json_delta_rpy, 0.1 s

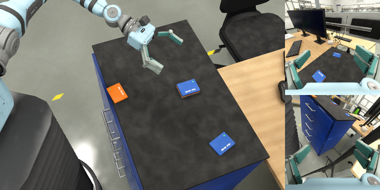R 414 -323 907, 31 86 -41, 91 -14 39, 120. L 500 379 1147, 91 -33 -24, -34 -94 0, 120. Camera 544 -219 1900, -12 50 -86, 97 23 0

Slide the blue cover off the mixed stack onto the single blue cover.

{"left": {"position": {"x": -5.2, "y": 17.1, "z": -19.6}, "rotation": {"roll": -0.6, "pitch": 0.4, "yaw": 5.7}}}
